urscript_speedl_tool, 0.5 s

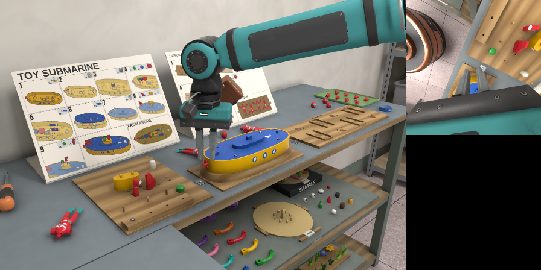R 6 362 776, 1 100 1, -98 1 19, 15. Base. Camera 460, 0 38 93, 100 1 0

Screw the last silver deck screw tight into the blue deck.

speedl(in_tool([0.130, 0.124, 0.021, -0.01, 0.00, -1.43]), a=5)
rq_move(220)
set_base([0.000, 0.000, 0.000])
